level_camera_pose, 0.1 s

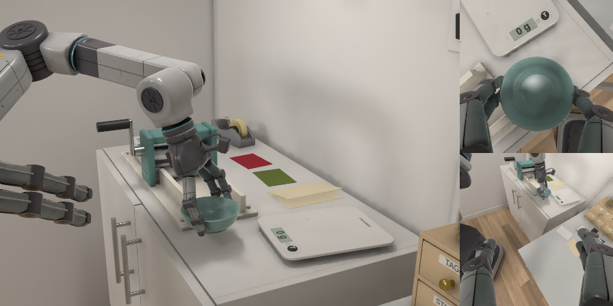R -209 212 451, 22 62 75, 97 -17 -15, 126, tips 0 -75 146, 12 74 147, -12 74 147. L -35 431 914, 35 94 -7, -32 5 -95, 98, tips 0 60 146, 12 -56 146, -12 -54 147. Camera 496, 0 33 94, 100 1 0
R448553363522562575597483485126t500500500i500500500m500500500 L491608478535594493468505405098t500500500i500500500m500500500

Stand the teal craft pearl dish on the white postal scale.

L499601479535594495472505404083t500487501i500512501m500512501
